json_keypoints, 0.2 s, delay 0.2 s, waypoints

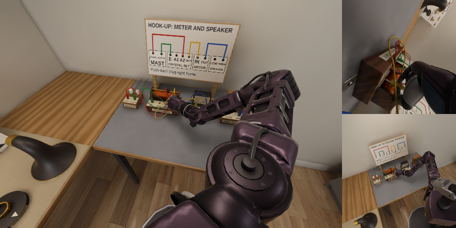R 456 -442 83, 68 -69 -26, 72 70 2, 3, tips 13 26 91, 16 46 92, 6 38 52, -8 36 47, -19 35 43. Base. Head -46 49. Camera 104 -59 558, 46 -47 -75, -72 -70 0
{"arm": {"points": [375.3, -359.1, 113.2, 448.2, -450.0, 82.3, 464.7, -434.1, 82.8], "thumb": [13.3, 26.1, 90.8], "index": [15.5, 45.7, 92.1], "middle": [5.6, 37.6, 52.2], "ring": [-8.2, 36.5, 46.9], "little": [-18.6, 35.4, 42.8]}, "base": [0.0, 0.0, 0.000], "head": [-0.799, 0.850]}

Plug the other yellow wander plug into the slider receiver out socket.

{"arm": {"points": [377.1, -357.0, 103.5, 451.1, -446.9, 72.6, 465.4, -432.9, 73.1], "thumb": [14.7, 33.8, 87.4], "index": [16.7, 38.4, 88.5], "middle": [5.6, 37.7, 53.1], "ring": [-8.3, 36.2, 46.8], "little": [-18.1, 34.6, 42.6]}, "base": [-0.1, -0.1, 0.001]}
